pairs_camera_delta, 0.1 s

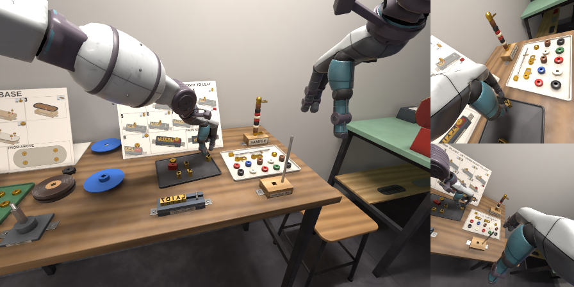R 231 -60 406, 0 88 48, 3 -48 88, 119, tips 21 -14 152, 30 130 154, 6 130 155. L -30 20 726, 0 89 46, -50 40 -77, 11, tips 21 -36 153, 23 -80 155, 8 -55 93. Camera 425, 0 -88 -48

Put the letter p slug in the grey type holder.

R: position x=-1 y=+0 z=+0 | L: position x=+0 y=+2 z=+3 rotation rx=+0.8 ry=-0.6 rz=+0.0 grip=+1 thumb thumb_x=+0 thumb_y=+0 thumb_z=+0 index index_x=+0 index_y=+0 index_z=+0 middle middle_x=+0 middle_y=+0 middle_z=+0
